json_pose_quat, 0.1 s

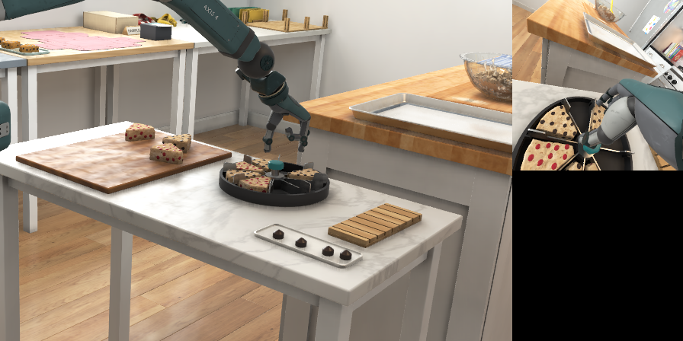R 690 -410 89, 14 14 -98, 64 -77 -2, 45, tips 15 6 125, 15 88 126, 6 43 74. Base. Camera -882 -834 534, 91 28 -30, 32 -94 8
{"arm": {"position": [0.690, -0.410, 0.089], "rotation": [0.043, -0.935, -0.340, -0.089], "gripper": 0.045, "thumb": [0.015, 0.006, 0.125], "index": [0.015, 0.088, 0.126], "middle": [0.006, 0.043, 0.074]}, "base": [0.000, 0.000, 0.000]}

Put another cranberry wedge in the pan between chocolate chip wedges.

{"arm": {"position": [0.686, -0.351, 0.093], "rotation": [0.059, -0.921, -0.379, -0.068], "gripper": 0.041, "thumb": [0.015, 0.008, 0.125], "index": [0.015, 0.085, 0.126]}}
